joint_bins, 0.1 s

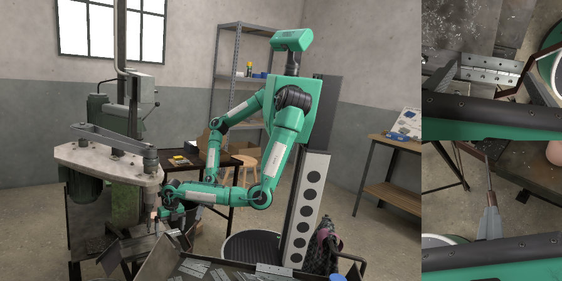R joints 53 5 -126 72 -14 -15 -97, 433 135 66, 21 67 -71, 96 -29 1, 0. L joints 12 16 -10 78 18 -88 131, 536 324 104, 0 -1 -100, -82 -57 1, 110. Torso joints 652. Base. Camera 325 1344 836, 6 -96 -27, -99 -9 9

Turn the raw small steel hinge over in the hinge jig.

128 128 128 128 128 128 128 0 125 133 123 135 132 128 120 255 128 128 128 128
